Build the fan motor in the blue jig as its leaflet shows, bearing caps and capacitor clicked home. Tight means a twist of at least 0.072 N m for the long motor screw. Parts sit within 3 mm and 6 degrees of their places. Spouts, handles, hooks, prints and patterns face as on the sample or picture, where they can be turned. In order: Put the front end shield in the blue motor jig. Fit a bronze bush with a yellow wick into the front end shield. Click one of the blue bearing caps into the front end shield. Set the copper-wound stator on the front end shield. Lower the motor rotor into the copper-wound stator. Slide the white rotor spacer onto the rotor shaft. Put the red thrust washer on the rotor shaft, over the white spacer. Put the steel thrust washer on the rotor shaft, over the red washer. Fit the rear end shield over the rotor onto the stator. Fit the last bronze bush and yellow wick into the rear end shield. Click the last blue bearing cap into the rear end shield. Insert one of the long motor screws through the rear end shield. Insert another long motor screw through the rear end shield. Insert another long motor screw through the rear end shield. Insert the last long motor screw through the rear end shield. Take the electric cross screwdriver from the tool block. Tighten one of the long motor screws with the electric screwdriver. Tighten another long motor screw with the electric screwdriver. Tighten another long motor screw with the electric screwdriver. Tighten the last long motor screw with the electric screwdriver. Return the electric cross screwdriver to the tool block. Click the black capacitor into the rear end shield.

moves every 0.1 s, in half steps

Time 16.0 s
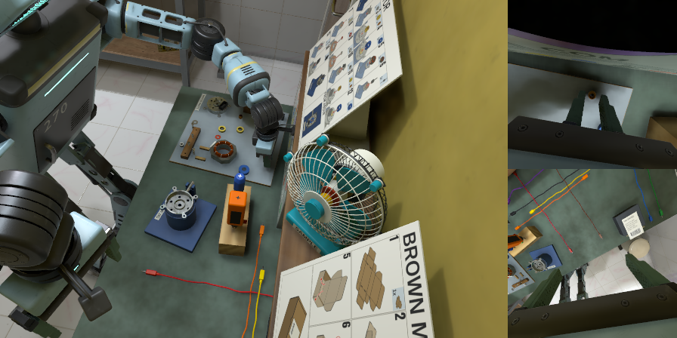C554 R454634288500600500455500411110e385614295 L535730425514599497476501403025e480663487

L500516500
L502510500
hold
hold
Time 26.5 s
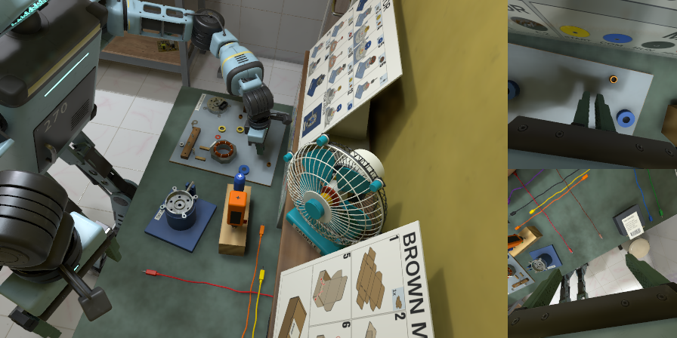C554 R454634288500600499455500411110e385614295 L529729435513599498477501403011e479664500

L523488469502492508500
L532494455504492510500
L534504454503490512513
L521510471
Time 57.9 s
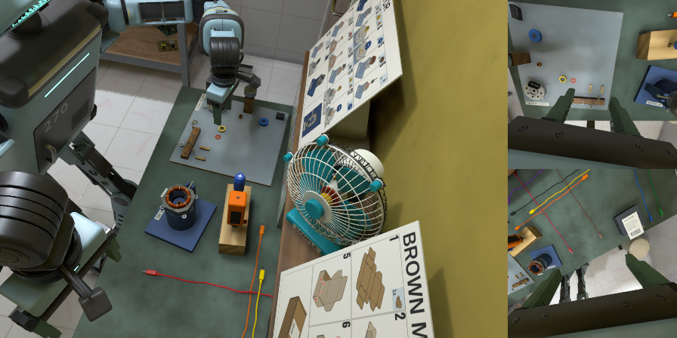C554 R454634288500600500455500411110e385614295 L497689437500600500463500407060e478648510

L543502608e470502583
L545500606500500500494e468502575
L545502604e467502568
L547500606502500500493e465498564
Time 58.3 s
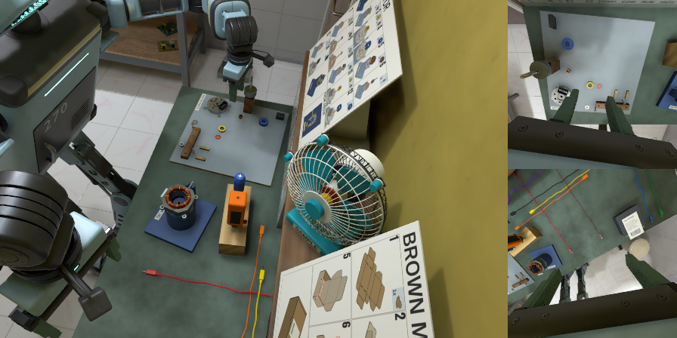C554 R454634288500600500455500411110e385614295 L505689458499600500463499407047e471649527

L545504606
L543504604502500500493
L536506590
L529510569500500500489
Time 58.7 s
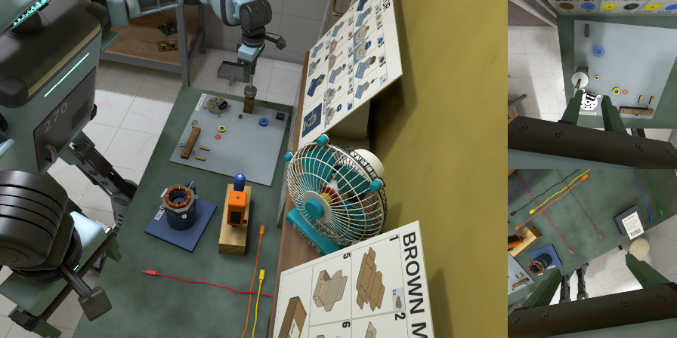C554 R454634288500600500455500411110e385614295 L515690483499600500463500407033e464649538

L516512537
L505512512
L502508502
hold
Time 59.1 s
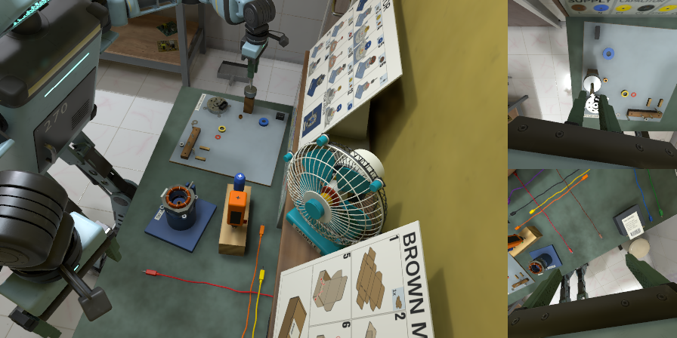C554 R454634288500600500455500411110e385614295 L517693488499600500463500407022e463650540

hold
hold
L500520500
L498542500
L498556500
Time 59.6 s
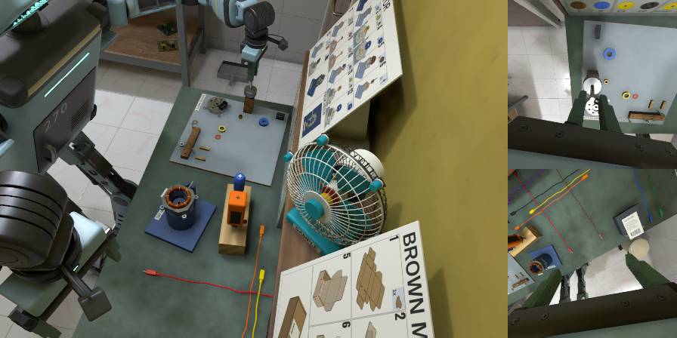C554 R454634288500600500455500411110e385614295 L517697488499600500463500407022e462652540

L500556500
L500544500e498508502
L500528500
hold
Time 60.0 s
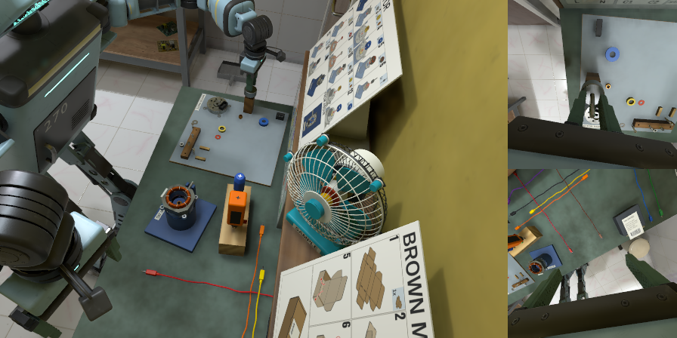C554 R454634288500600500455500411110e385614295 L517707488499600500463500407022e462654541

hold
L500500500500500500478
hold
hold
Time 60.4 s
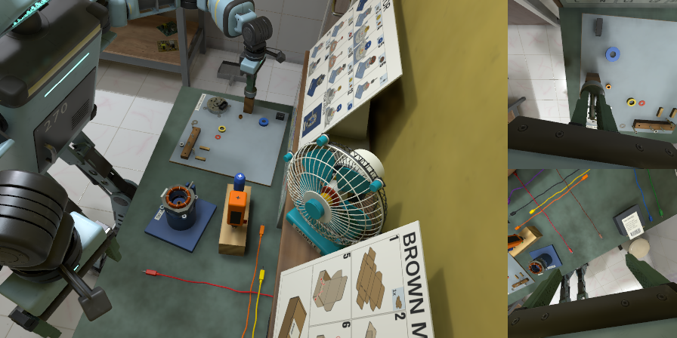C554 R454634288500600499455500411110e385614295 L517707488499600500463500407008e462655541

hold
hold
hold
L500478500
L500454500
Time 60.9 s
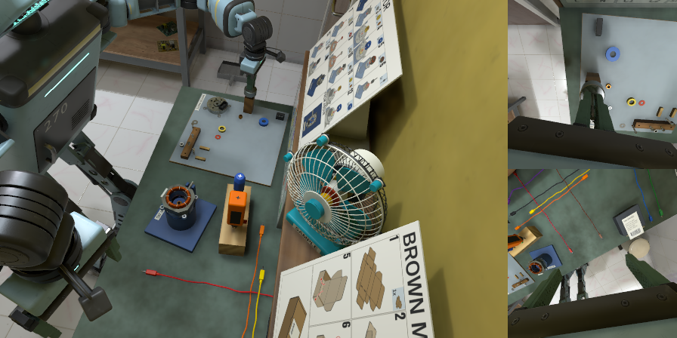C554 R454634288500600500455500411110e385614295 L517706488499600501463500407008e462654541

L500426498
L500412498
L500420500
L498442498
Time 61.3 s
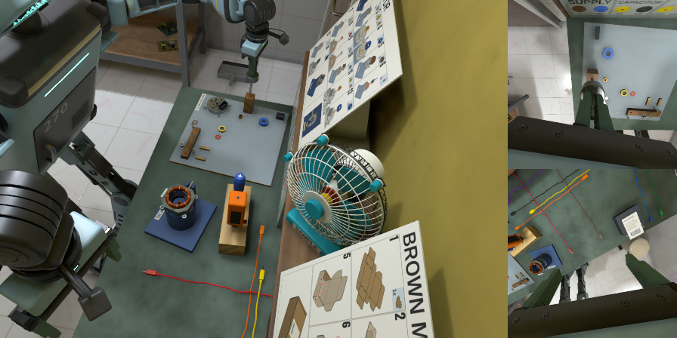C554 R454634288500600499455500411110e385614295 L517689488499600500463500407008e463649540

L493464482
L486478461e511486484
L473484433e519488473
L462484410e526492463
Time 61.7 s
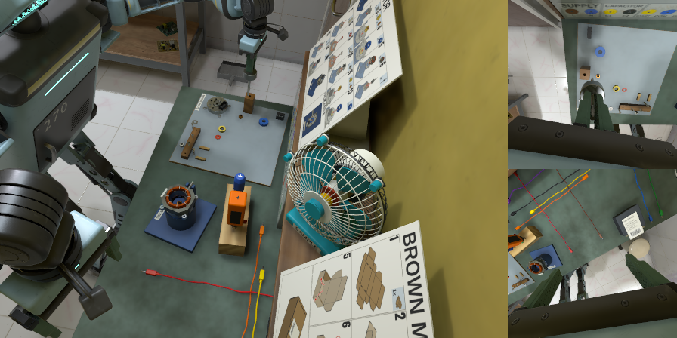C554 R454633289501600499455500411110e385614295 L514683480499600500463500407008e466647536

L457486398500500500500e532494451
L457484396e533492443
L457486396e533492436
L457486394e531486431
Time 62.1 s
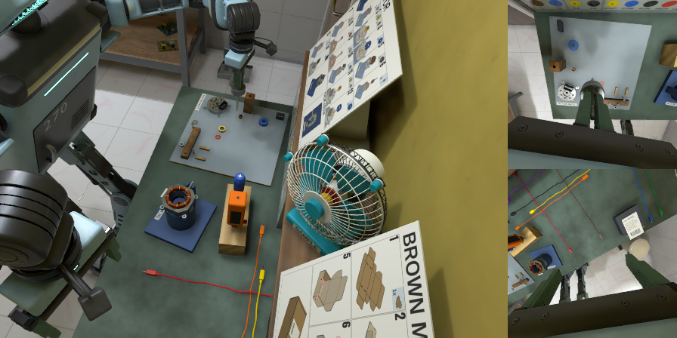C554 R454633288501600499455500411110e385614295 L505680457499600500463500407008e473645523

L455488394e527468429
L455486394e526470421
L457486396e522480417
L455486394e518484409
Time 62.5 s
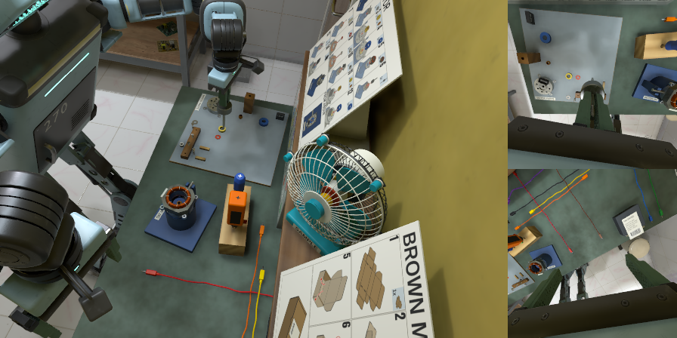C554 R454634288500600499455500411110e385614295 L496678433499600501463500407008e479640506

L457484394e512484406
L457486396e507484404
L457486396
L455486394
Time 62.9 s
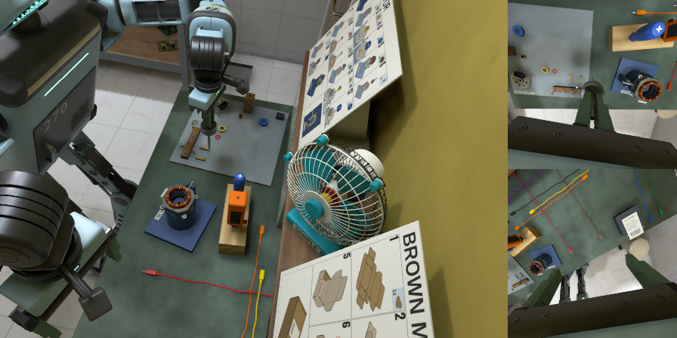C554 R454634288500600499455500411110e385614295 L487675410499600501463500407008e481636485

L455486394
L457486394
L457488394e471484400
L459490400e464484406
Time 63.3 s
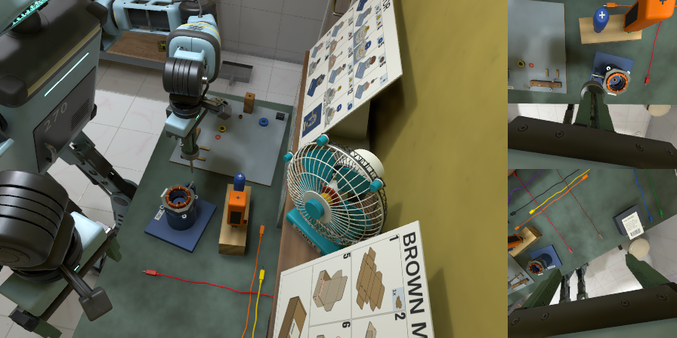C554 R454634288500600499455500411110e385614295 L477673387499600501463500407008e476634461

L464494414e464490420
L473498435498500498500e469494436
L486506463e482498463
L495510486
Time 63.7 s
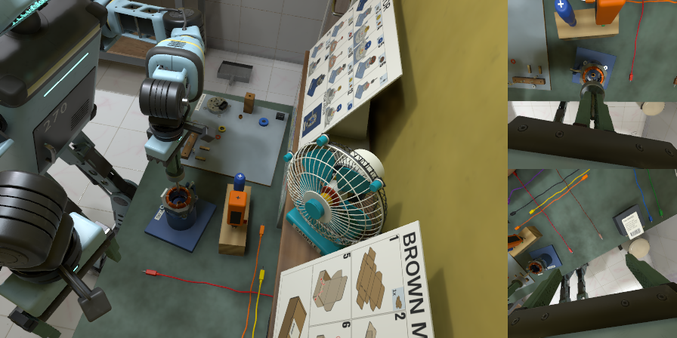C554 R454634288500600500455500411110e385614295 L471673372500600501463501407008e470632447

hold
hold
hold
hold
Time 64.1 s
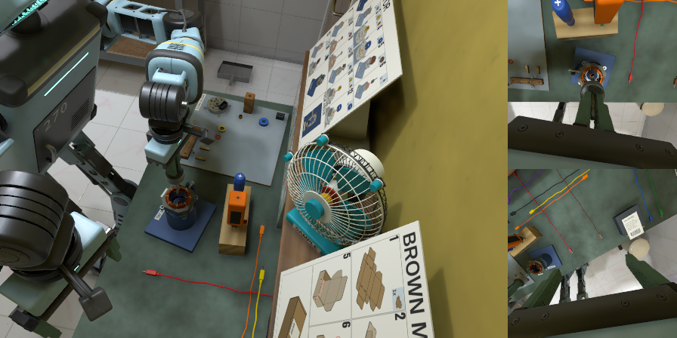C554 R454634288500600500455500411110e385614295 L471674372500600500463500407008e470633447

L500518502
L500536502
L500544502
L498538502
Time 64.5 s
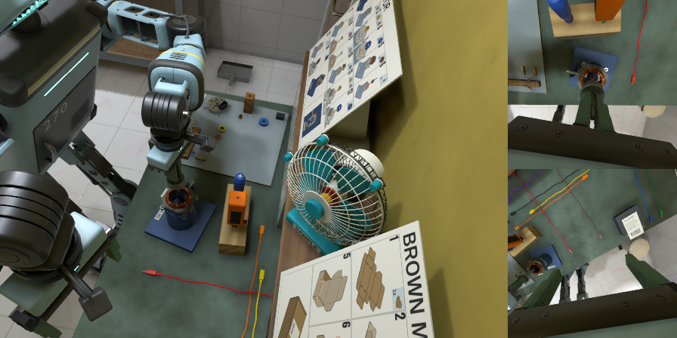C554 R454634288500600500455500411110e385614295 L471681372500600500463500407008e471637448

L498532500
L500526500
L500526500
L500530500
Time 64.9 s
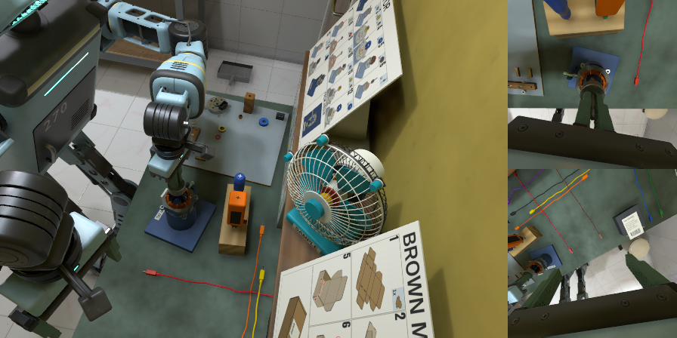C554 R454634288500600500455500411110e385614295 L471688372500600500463500407008e472640448

L498542500
L498554500
L500556502e504524502
L500550502
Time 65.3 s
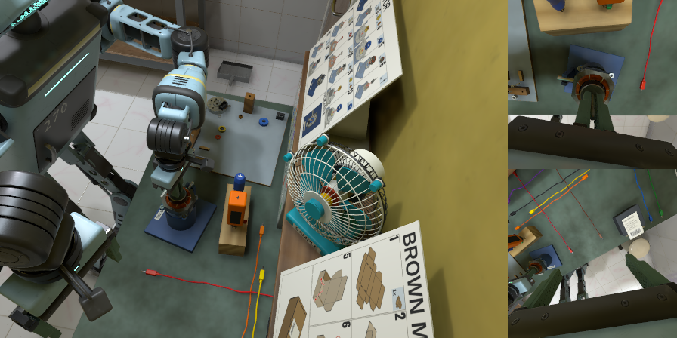C554 R454634288500600500455500411110e385614295 L471698372500600500463501407008e472646449

L500534500
L500518500
L500506500
hold
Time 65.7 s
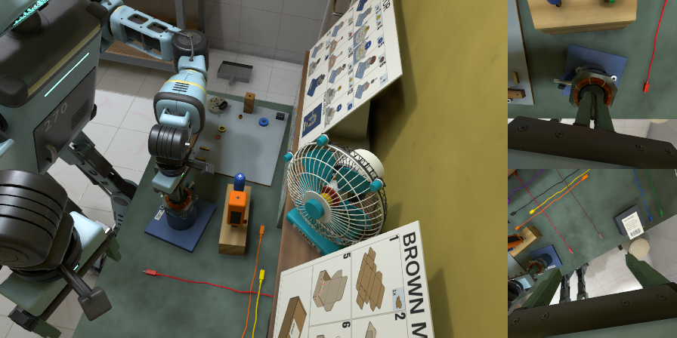C554 R454634288500600499455500411110e385614295 L471703372500600500463500407008e472649449

hold
L500504500500500500510
hold
L500502500
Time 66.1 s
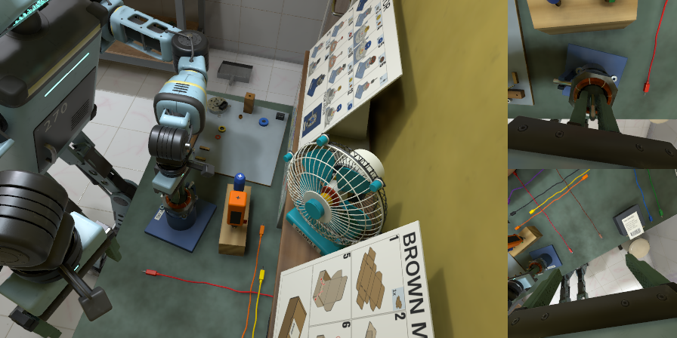C554 R454634288500600500455500411110e385614295 L471704372500600500463500407018e472649449

hold
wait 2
L500480500
L500460500
L500440500
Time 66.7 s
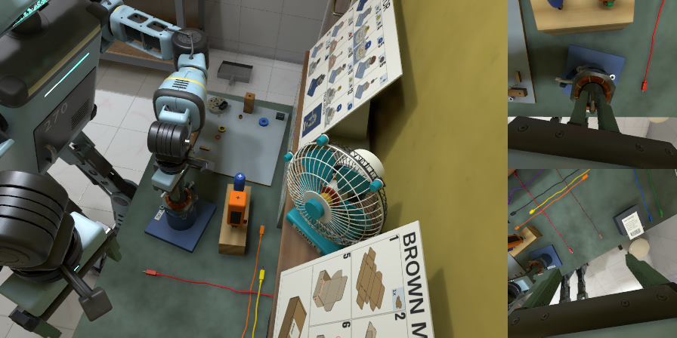C554 R454634288500600500455500411110e385614295 L471700372500600500463500407018e472647449

L500428506502498500500
L497420526500494500500e507452522
L496424552500492500500
L492462580500492500500
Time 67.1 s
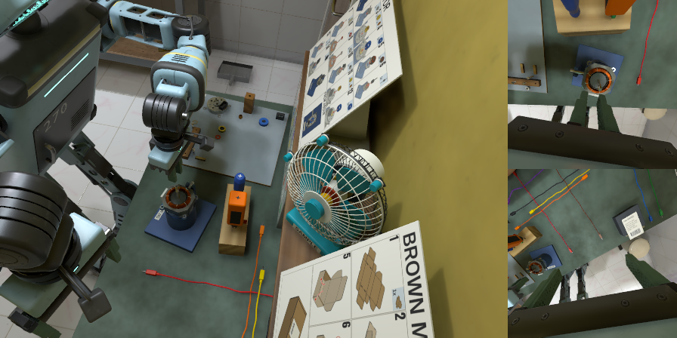C554 R454634288500600500455500411110e385614295 L470683377501600500467500406018e474638454

L489512596500492502500
L489544600500494502500
L489558598502494502503
L487564596e516532589
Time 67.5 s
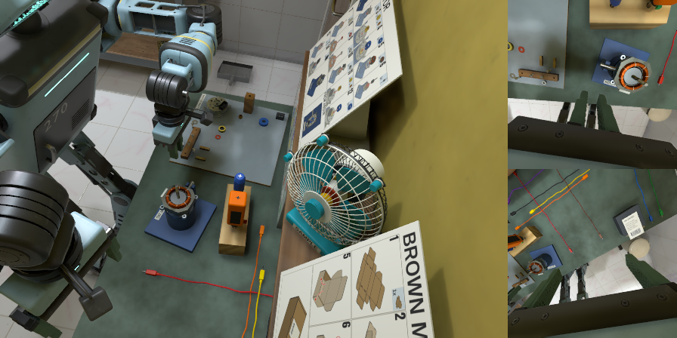C554 R454634288500600500455500411110e385614295 L468690398500600500472500404020e480643474

L488564594500496500500e510530591
L490564594500494500500e504532590
L490564594502494502500
L490564590502496502500
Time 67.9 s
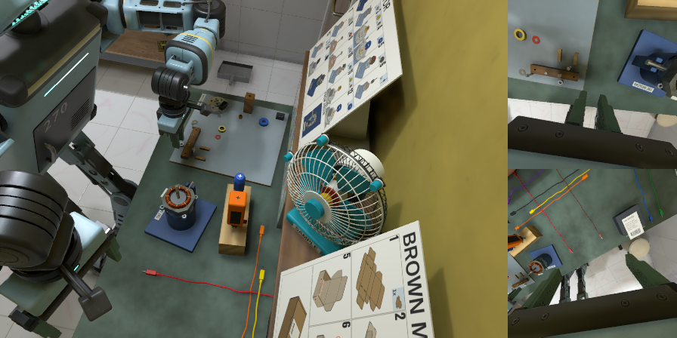C554 R454634288500600500455500411110e385614295 L465704419500600500475500403021e481650494

L490568588500496500500
L490574582500496500500
L490576574500496500503
L494574552500496500500
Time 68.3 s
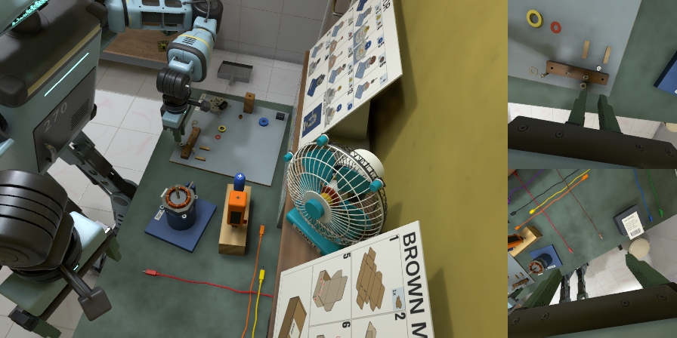C554 R454634288500600500455500411110e385614295 L463720437500600500478500402023e477659512

L497560528502496500500e489524525
L499540512e496514508
L500522502e500506502
L500510500e500504500
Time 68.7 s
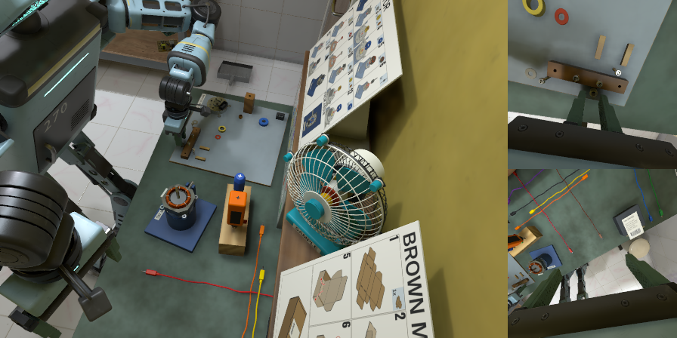C554 R454634288500600500455500411110e385614295 L462730441500600501480501402024e475663515

hold
L500500500
hold
L500502500
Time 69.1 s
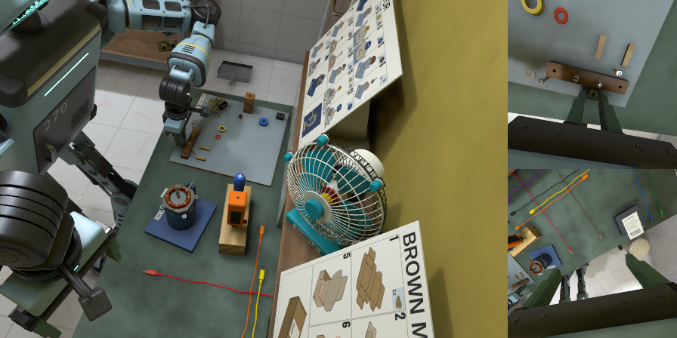C554 R454634288500600500455500411110e385614295 L463730441500600501480501402024e475663515

L502510498
L502520496
L500518498
L500512498
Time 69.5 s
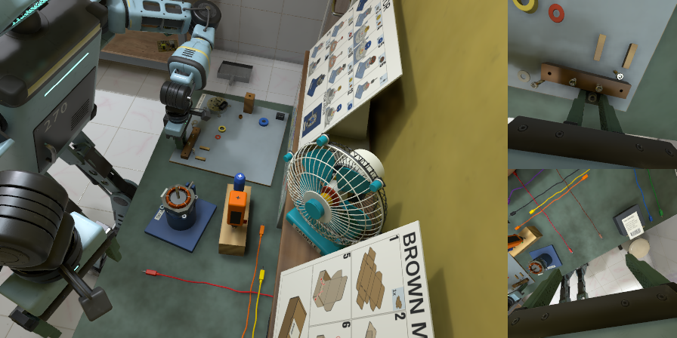C554 R454634288500600500455500411110e385614295 L463733441500600501480501402024e475665515

L500506500
L500502500
hold
L500500500498500500487
hold
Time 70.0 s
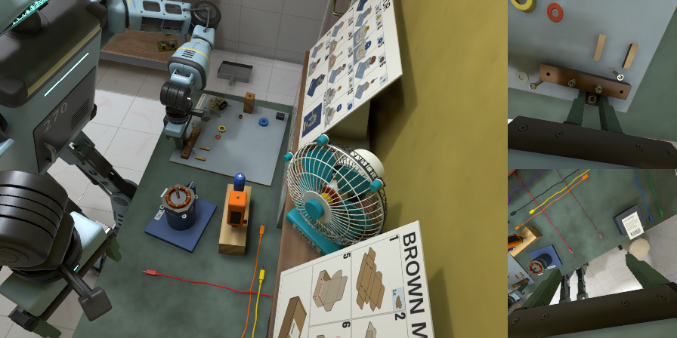C554 R454634288500600500455500411110e385614295 L463734440500600501480501402018e475665515

hold
hold
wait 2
L500480496
L502458490500498500500
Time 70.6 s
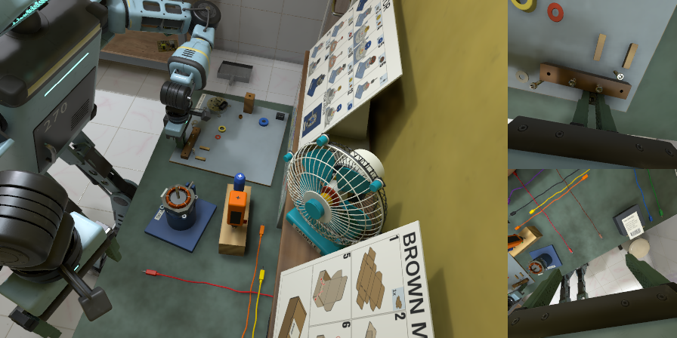C554 R454634288500600500455500411110e385614295 L463732440500600501480501402013e475665515

L506438466
L507428442500498500500
L510428422502496500500e526462421
L510434410e522462409
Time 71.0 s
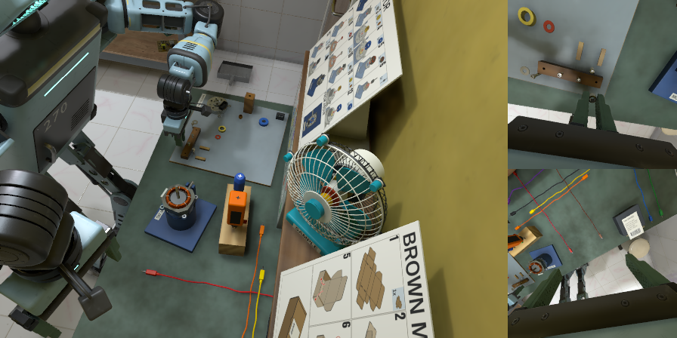C554 R454634288500600499455500411110e385614295 L464718429500600501482501402013e479658504

L511440404500496500500e515468405
L511444402e508472406
L511446400498496500500e503472404
L511446400e494470406
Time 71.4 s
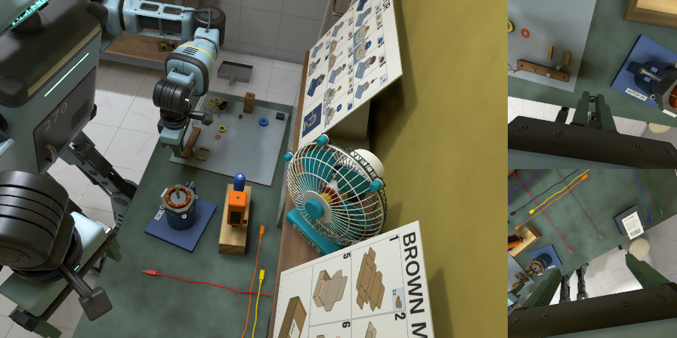C554 R454634288500600499455500411110e385614295 L467705408500600501485501401013e482651483

L511446400500498500500e488468405
L513448400500498498500
L511452402500496498500
L511450404498496500500
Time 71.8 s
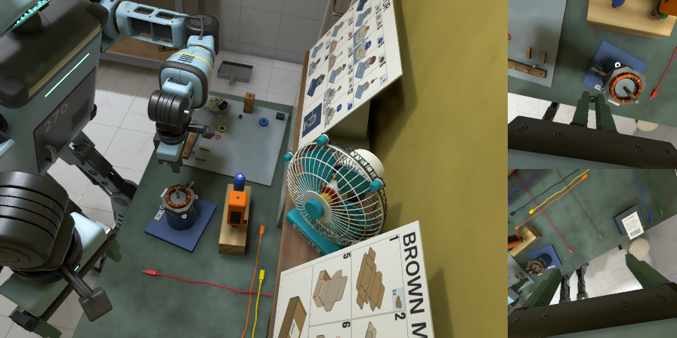C554 R454634288500600499455500411110e385614295 L469693386500600501487501401013e478645462

L510460418
L509474436498498498500
L506492462
L503506486
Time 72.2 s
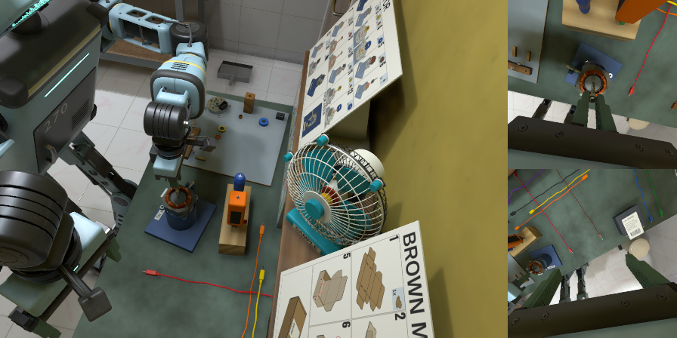C554 R454634288500600499455500411110e385614295 L471687372500600500488500401013e472642448

L502508498
hold
hold
hold
L500504502
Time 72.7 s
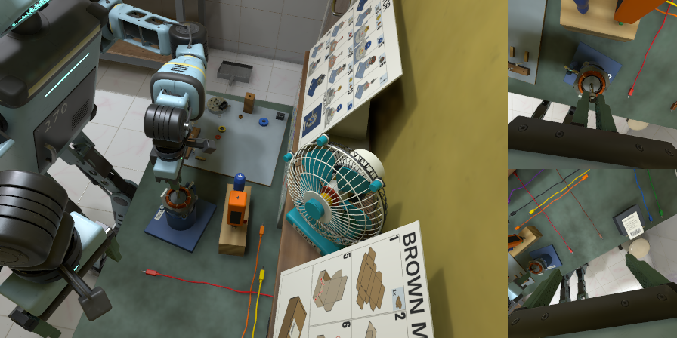C554 R454634288500600500455500411110e385614295 L471688372500600500488500401013e472642448

L500510502
L500514502
L500516500
L500528500
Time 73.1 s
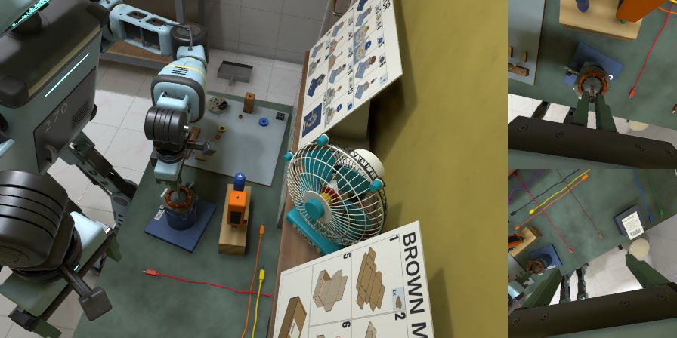C554 R454634288500600500455500411110e385614295 L471691372500600500488500401013e472644449

L500542500e502516504
L500550500
L500548500
L498538500
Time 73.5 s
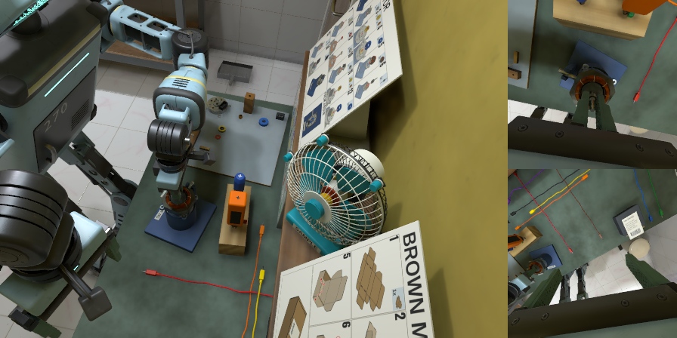C554 R454634288500600500455500411110e385614295 L471701372500600500488500401013e472648449

L500524500
hold
L500504500
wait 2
L500500500
hold
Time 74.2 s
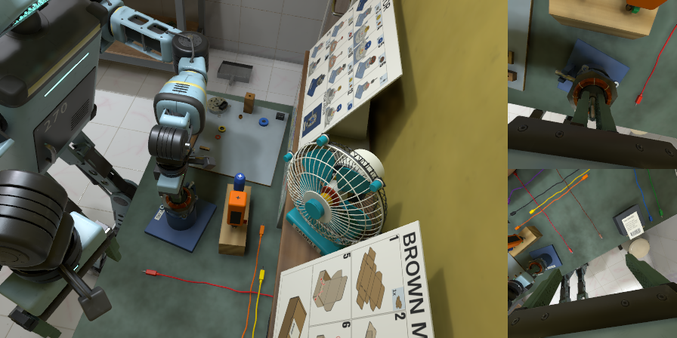C554 R454634288500600500455500411110e385614295 L471704372501600500488500401013e473650449

hold
hold
L500500500500500500506
L500502500
hold
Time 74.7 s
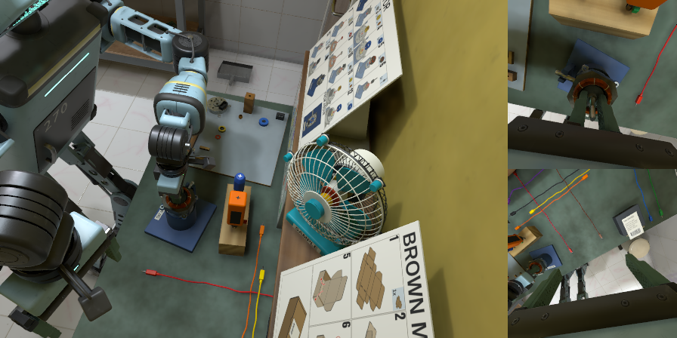C554 R454634288500600500455500411110e385614295 L471704372501600500488500401019e473650449

hold
hold
hold
L500480500500498500500
L500456500500494500500
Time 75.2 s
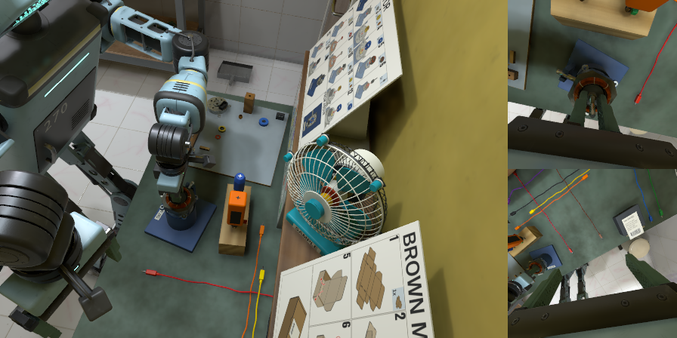C554 R454634288500600500455500411110e385614295 L471701372501600500490500401019e473650449

L502426502500490500500
L504406508500486500500
L508404532500478500500e509446526
L515422559500474502500e519454553
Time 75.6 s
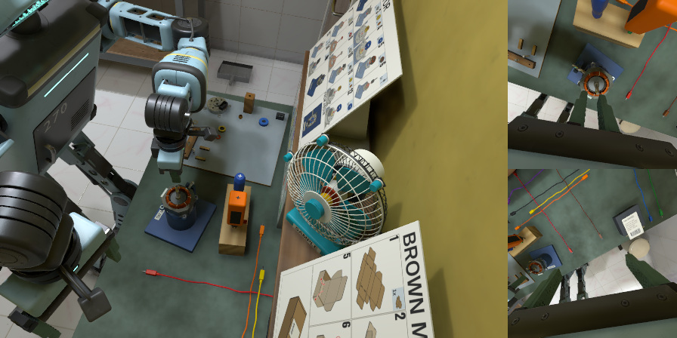C554 R454634288500600500455500411110e385614295 L472682377501600500503500400019e473640451

L524462585500474502500
L529508602502478500500
L529538602502482500500
L527550597500482502503
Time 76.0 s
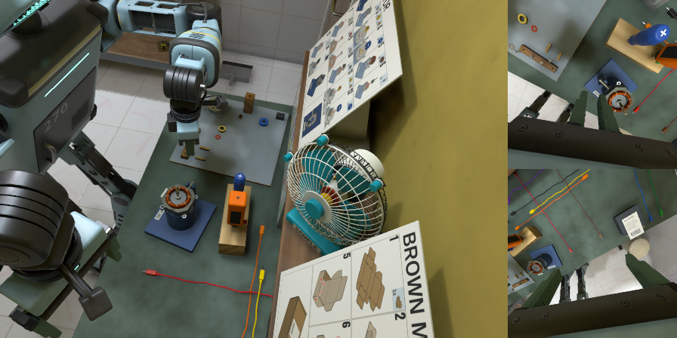C554 R454634288500600500455500411110e385614295 L478684398500600500519500402019e480640471

L525554597500484502500
L525554599502484500500e507526600
L525554599502484500500e499524600
L527554597500484500500e491528600
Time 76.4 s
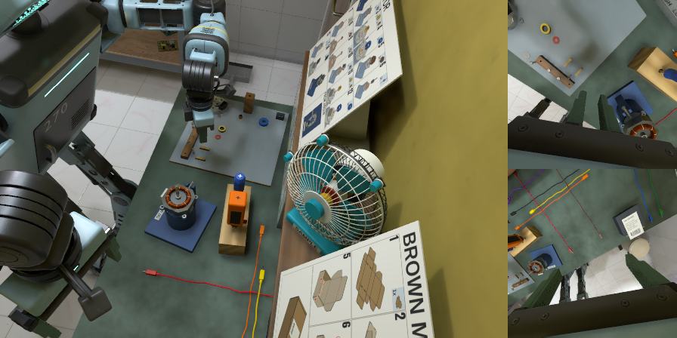C554 R454634288501600500455500411110e385614295 L483696419500600500531500405022e481647493

L527556597500484500500e485528597
L527558597502484500503
L524562593502484502500
L522566585500484500500
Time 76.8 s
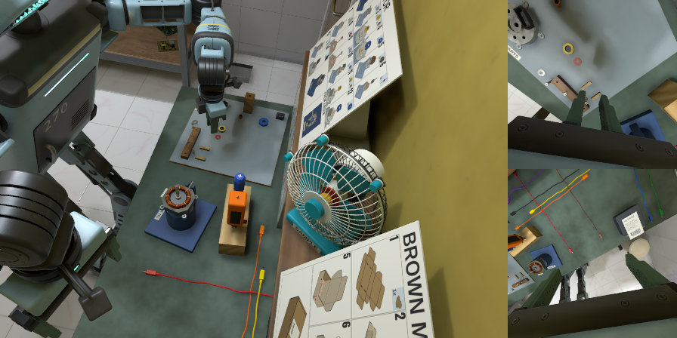C554 R454634288500600500455500411110e385614295 L489709440499600501543501409025e477654514

L520580577500482500500
L517586563500482500500
L512582541500484500500e483526527
L505566518500488500503
